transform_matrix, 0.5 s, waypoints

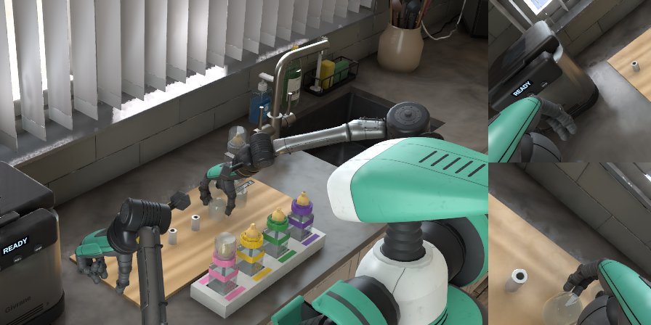R 625 -182 44, 1 0 -100, 100 0 1, 50, tips 15 15 124, 23 79 125, 6 80 125, -10 40 66, -21 39 59. L 428 336 223, -1 0 -100, -100 -1 1, 34, tips 15 -22 124, 23 -71 125, 6 -71 125, -10 -40 66, -22 -39 59. Base. Camera -411 1057 1131, 53 -68 -51, -76 -64 7
right matrix: 0.005 1.000 0.009 0.625 1.000 -0.005 0.001 -0.182 0.001 0.009 -1.000 0.044; gripper: 0.050; thumb: 0.015 0.015 0.124; index: 0.023 0.079 0.125; middle: 0.006 0.080 0.125; ring: -0.010 0.040 0.066; little: -0.021 0.039 0.059
left matrix: 0.013 -1.000 -0.008 0.428 -1.000 -0.013 -0.001 0.336 0.001 0.008 -1.000 0.223; gripper: 0.034; thumb: 0.015 -0.022 0.124; index: 0.023 -0.071 0.125; middle: 0.006 -0.071 0.125; ring: -0.010 -0.040 0.066; little: -0.022 -0.039 0.059
base: 0.000 0.000 0.000

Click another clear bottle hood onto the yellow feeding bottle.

right matrix: 0.005 1.000 0.010 0.625 1.000 -0.005 0.002 -0.182 0.002 0.010 -1.000 0.042; gripper: 0.043; thumb: 0.015 0.020 0.124; index: 0.024 0.074 0.125; middle: 0.006 0.073 0.125; ring: -0.010 0.040 0.065; little: -0.021 0.040 0.058
left little: -0.021 -0.039 0.059
